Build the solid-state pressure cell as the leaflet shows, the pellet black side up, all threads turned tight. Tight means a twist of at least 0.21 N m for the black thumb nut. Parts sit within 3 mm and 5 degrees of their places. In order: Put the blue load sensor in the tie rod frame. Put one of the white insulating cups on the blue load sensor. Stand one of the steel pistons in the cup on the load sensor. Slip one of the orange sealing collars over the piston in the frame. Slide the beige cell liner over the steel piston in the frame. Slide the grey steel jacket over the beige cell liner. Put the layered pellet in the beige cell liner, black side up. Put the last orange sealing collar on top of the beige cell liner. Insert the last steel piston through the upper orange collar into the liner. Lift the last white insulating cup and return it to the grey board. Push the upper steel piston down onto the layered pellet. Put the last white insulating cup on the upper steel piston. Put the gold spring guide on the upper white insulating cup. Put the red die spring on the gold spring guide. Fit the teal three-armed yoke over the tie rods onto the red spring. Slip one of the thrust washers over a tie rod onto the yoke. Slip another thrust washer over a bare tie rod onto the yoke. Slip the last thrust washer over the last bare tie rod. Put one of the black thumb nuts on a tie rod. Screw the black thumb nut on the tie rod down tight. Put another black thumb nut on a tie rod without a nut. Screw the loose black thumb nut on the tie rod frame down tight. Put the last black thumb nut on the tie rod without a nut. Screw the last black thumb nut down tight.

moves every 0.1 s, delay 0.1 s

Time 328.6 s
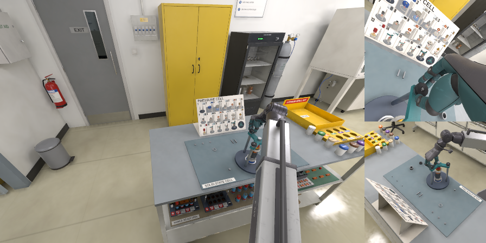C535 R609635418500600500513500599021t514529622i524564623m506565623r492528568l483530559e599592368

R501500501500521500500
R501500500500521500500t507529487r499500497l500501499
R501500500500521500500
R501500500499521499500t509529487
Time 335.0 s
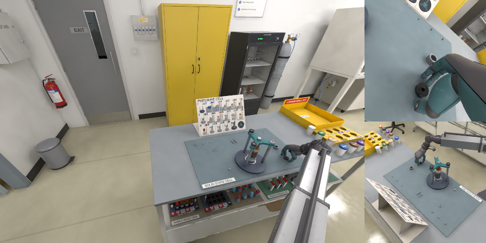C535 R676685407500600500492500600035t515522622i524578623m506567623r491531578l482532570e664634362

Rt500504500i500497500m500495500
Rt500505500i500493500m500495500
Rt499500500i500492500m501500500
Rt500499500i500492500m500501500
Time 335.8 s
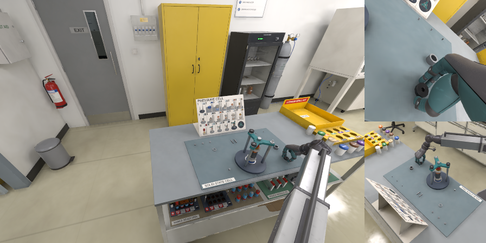C535 R676685407500600500492500600026t515523622i524564623m506565623r491531578l482532570e664634362

Rt500509498i499498500m500496499r500500498
Rt501514496i499496499m500494498r500499496l501499497
Rt501516495i499493498m500493497l502499496
Rt502513496r500499496
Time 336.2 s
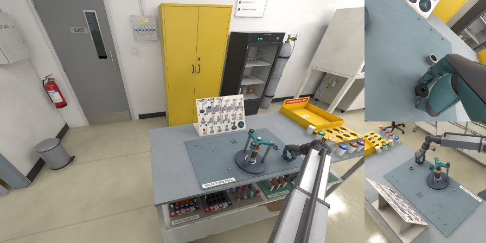C535 R676685407500600500492500600023t515526622i524564623m506564623r491531576l482531568e664634362

Ri498491498r500499496l502500496
Rt501513497r500499496l501499496
R500498501r500499496l501499496
R498487500i499492498r500499496l501499496
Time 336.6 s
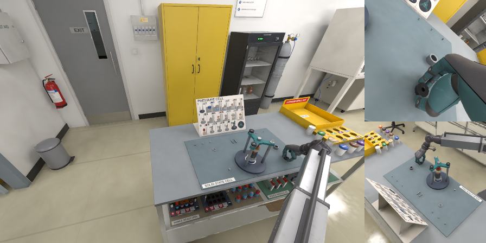C535 R676685407500600500492500600022t515526622i524563623m506563622r492530572l483531563e664634362

R494475499500499500500r500499496l501500497
R486464497500498500500t501514496r500499496l500500497
R478458495499498500500r500499496
R472457494499497500500
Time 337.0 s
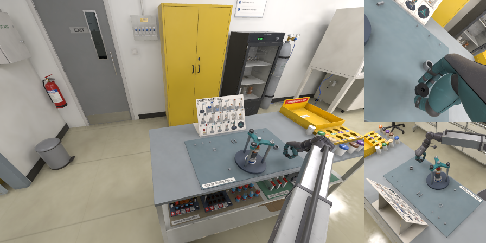C535 R672673406501600500490500600022t515526622i524563623m506563622r492529568l484530559e659621360

R469457494500497501500t501516496m500493498r500500496l500501499
R468457494500497501500t502518495i498491498
R468457493500497500500t502519494i498490498m499491497
R468457493500497500500r500501497l501500500
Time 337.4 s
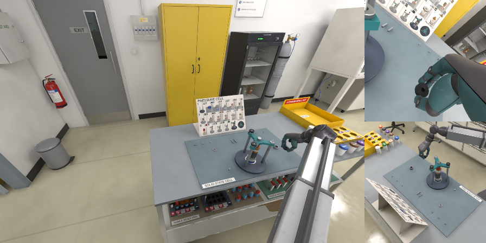C535 R658654403500600500486500599022t515526622i524564623m507563623r492528565l483531557e648605357

R467458493500497501500i498489497
R467459493499497501500
R465462493499497500500
R462468492500497500500
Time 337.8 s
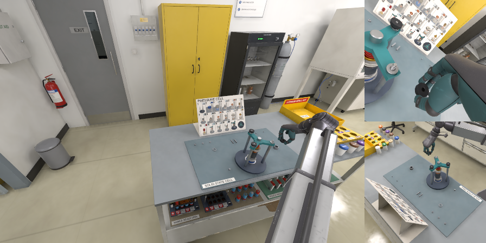C535 R644635399501600500481500598022t515526622i524563623m505563623r492529564l483531556e635589354

R462479492500497501500
R472495494
R485508497
R494509500t501516495i499491498m501493497
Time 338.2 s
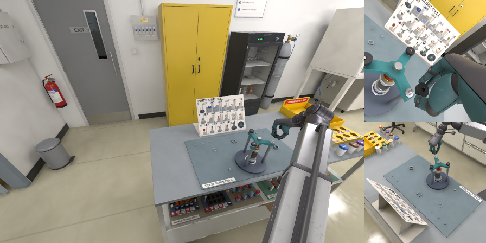C535 R630629396500600500479500598022t515526622i524563623m505563623r492529564l483531556e625587351

Rt500513496i499492498m501494497
hold
hold
Rt501514496m499494498
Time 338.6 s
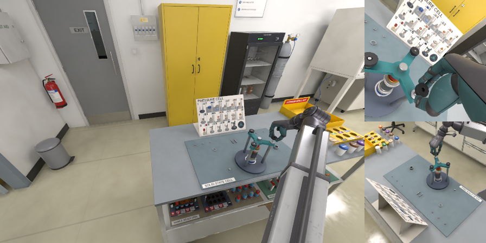C535 R629630396500600500478500598022t515526622i524563623m507563622r492529564l483531556e625587351

hold
R500501500
hold
hold
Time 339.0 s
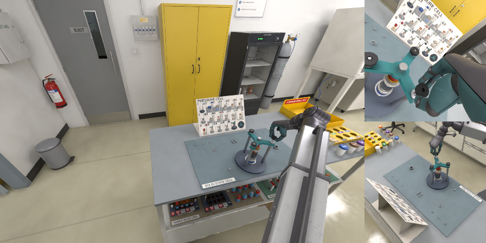C535 R629631396500600500478500598022t515526622i524563623m506563623r492529564l483531556e625588351

hold
R501501502
R501503503
R500504503
R500505502
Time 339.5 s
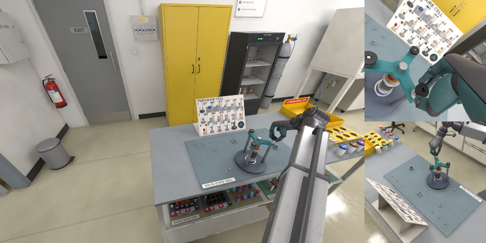C535 R630632397500600500478500598022t515526622i524563623m506563623r492529564l483531556e625588351

R500505501
R500505501
R500505501
R500505501
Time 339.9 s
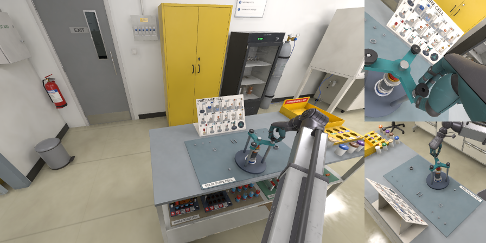C535 R630634397500600500478500598022t515526622i524563623m506563623r492529564l483531556e625590351

R500504501
R500504501
R500504501t502515496
Rt503517495i499492498m500493497
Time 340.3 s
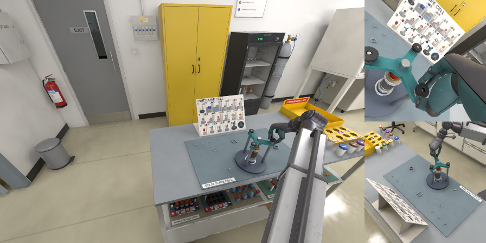C535 R630635397500600500478500598022t515526622i524563623m506562622r492529564l483531556e625592351

Rt503519494i498491498m500492497
R500501501t503520494i498490498
hold
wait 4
R501501501500507500500
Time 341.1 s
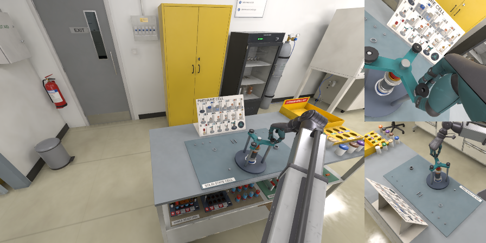C535 R630635397500600500478500598022t515526622i524562623m506562622r492529564l483531556e625591351

R501501501500515500500
R500501501500518500500
R500501501500518500500
R501501501500517500500
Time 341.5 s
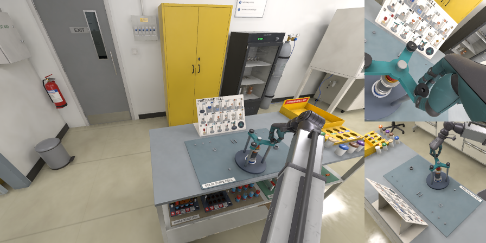C535 R630635397500600500502500600022t515526622i524562623m506562622r492529564l483531556e620592349

R501501501500517500500
R500501501500518499500
R500501501500517499500
R500501501500510500500
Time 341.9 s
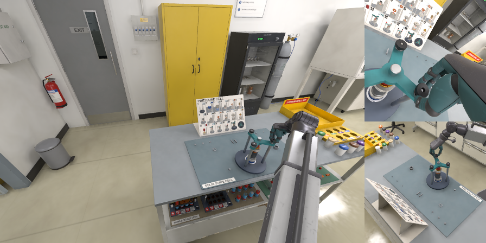C535 R630635397500600500525500597022t515526622i524562623m506562622r492529564l483531556e613592349

hold
Rt502517495i499492498m500494498
Rt502514496i499494498m500495498
Rt502511497i499495499m500496499
Rt501504499i499498499m500499499r500500499
Rt500499500i499500500m500500499r500500501l500500501
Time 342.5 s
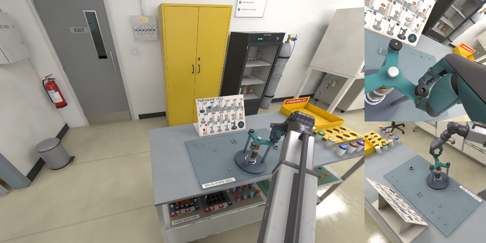C535 R630635397500600500530500595023t515525622i524563623m506563623r492529564l483531556e613592349

R500501500i500501500m500501500r499500500l499500500
R500501499r500500499l500500499
R500502499t500499500i500501500m500501500r500500499l501500500
Rt500497500i500502500m500503500l501500500
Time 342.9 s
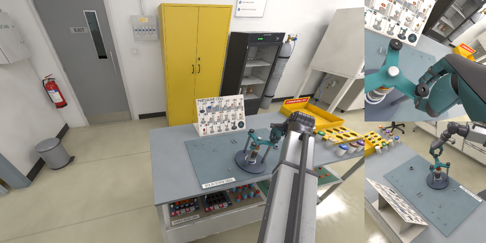C535 R630635396500600500530500595026t515524622i524565623m506565623r492529564l483531556e612592348

Rt500494500i499508500m500509500r500500503l500500502
Rt500494500i499512499m500512500l500500509
Rt500497500m500508500r499501509l500500507
Rt501500500i500504500l500501510
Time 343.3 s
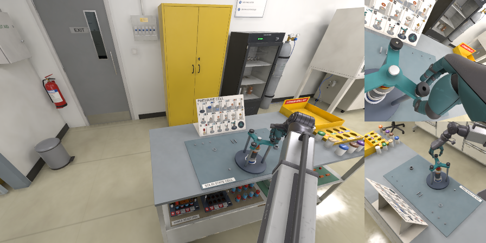C535 R630635396500600500530500595042t515518622i523576623m506576623r492529569l483530562e612592348

R497501501t500502500
R486501503i501498501r500501503
R476501504t500501500m501499500r500501503l500501504
R480501498499500500500i500499500l500501502
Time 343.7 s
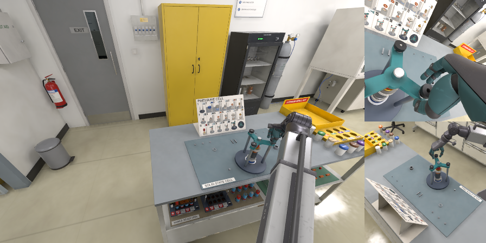C535 R624636397500600500530500595040t515520622i524575623m506576623r492530576l482531568e607593349

R492500491r500501502l500501502
R511500490l500501502
R527500491
R533501491
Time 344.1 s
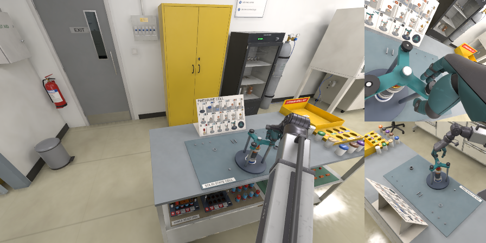C535 R627636393500600500530500596043t515520622i524575623m508581624r492532578l482532570e610592345

R530501493m498493499
R518500509i499494500m499496499
R505500527i499494500m499499500
R486501528i500499500
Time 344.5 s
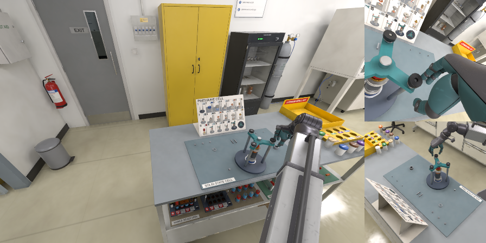C535 R635636397500600499530501595039t515520622i524575623m506574623r492532578l482532570e617592350

R472500516m500501500
R466500495
R473500480t508509500
R498500479t503504500
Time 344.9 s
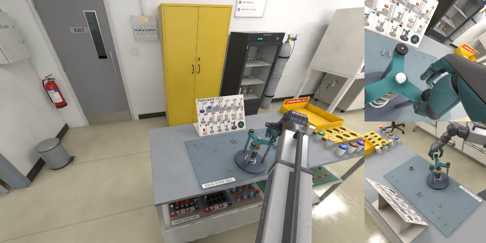C535 R623636396500600500530500595041t515519622i524575623m506575623r492532578l482532570e607593348

R522500487t501501500
R533501490
R530501493m499492499
R519501509
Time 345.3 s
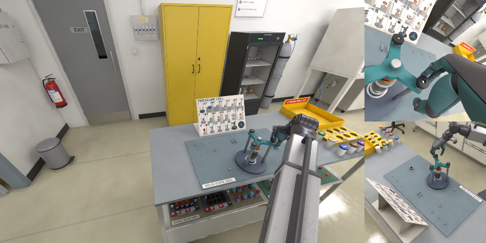C535 R634636391500600500530500595042t516520622i525580623m506576623r492532578l482532570e616592344

R505500527i499494499m500499500
R486500528i500498500
R471500516i499500500
R466500496i500501500
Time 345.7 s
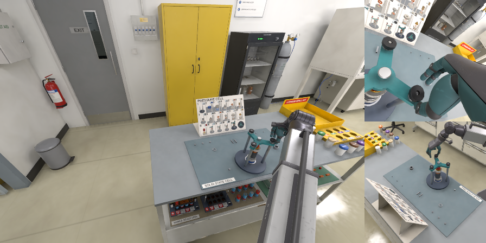C535 R629636400500600499530501595046t509513622i524574623m506575623r492532578l482532570e612592353

R474500481t507508499
R499500479
R523500486t500501500
R532501490
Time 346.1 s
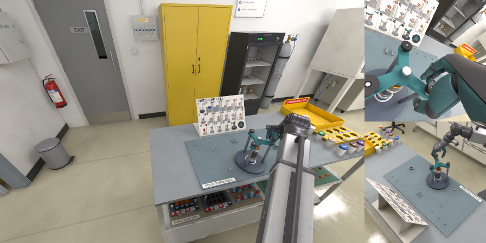C535 R627635393500600500530500596043t516521622i524575623m508582624r492532578l482532570e610592345

R530501493m498492499
R519501510i498494500
R505501527i499494500m500499500
R486500528i500498500m500501500
